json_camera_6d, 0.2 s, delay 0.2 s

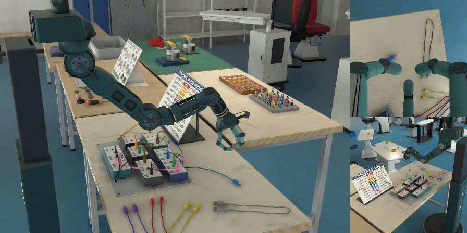R 253 134 1709, 33 94 -11, -46 6 -88, 27, tips 0 -22 137, 19 11 137, -19 11 137. Base. Camera 1744, 0 -93 -37
{"arm": {"position": [0.253, 0.134, 1.709], "rotation": [0.824, -0.340, -0.454, -0.464, 0.056, -0.884], "gripper": 0.027, "thumb": [0.000, -0.022, 0.137], "index": [0.019, 0.011, 0.137], "middle": [-0.019, 0.011, 0.137]}, "base": [0.000, 0.000, 0.000]}

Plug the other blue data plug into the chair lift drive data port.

{"arm": {"position": [0.252, 0.166, 1.722], "rotation": [0.824, -0.340, -0.453, -0.464, 0.056, -0.884], "gripper": 0.028, "thumb": [0.000, -0.023, 0.137], "index": [0.020, 0.011, 0.137], "middle": [-0.019, 0.011, 0.137]}, "base": [0.000, 0.000, 0.000]}
